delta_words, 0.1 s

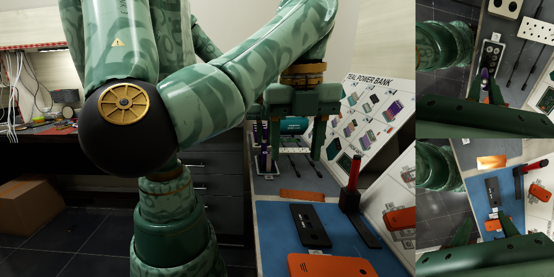R 146 163 357, 0 100 0, 99 0 -14, 57. L 161 242 633, 0 100 0, 99 0 -14, 17. Base. Camera 338, -2 33 94, 100 6 0

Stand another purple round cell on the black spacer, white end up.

R right 0 tipaway 0 L down 3 near 1 tipaway 0 close 10 B500500500
